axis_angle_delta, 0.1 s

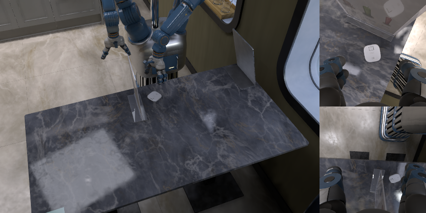R 270 -330 974, 0 0 -100, 0 100 0, 115, tips 0 -72 116, 15 70 117, -15 70 117. L 439 -164 899, 17 -24 -96, -92 -38 -7, 100, tips 0 62 116, 15 -60 117, -15 -61 117. Camera 1665 -567 2009, -65 23 -72, 34 94 0

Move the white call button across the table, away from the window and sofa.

done
